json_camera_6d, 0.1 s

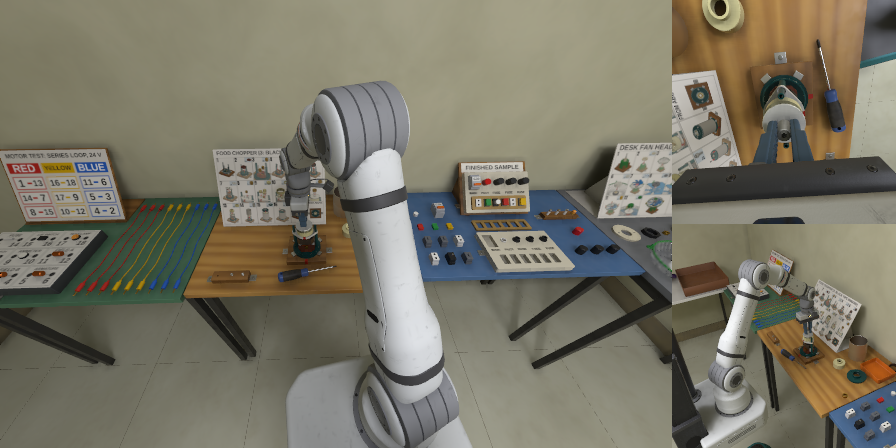R -106 -10 790, 0 70 71, 3 71 -70, 15. Base. Camera 710, 0 -71 -71
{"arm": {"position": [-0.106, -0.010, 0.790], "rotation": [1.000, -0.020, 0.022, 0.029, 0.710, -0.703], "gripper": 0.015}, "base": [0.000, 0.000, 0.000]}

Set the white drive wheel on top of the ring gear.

{"arm": {"position": [-0.106, -0.008, 0.791], "rotation": [1.000, -0.020, 0.022, 0.029, 0.710, -0.703], "gripper": 0.000}, "base": [0.000, 0.000, 0.000]}
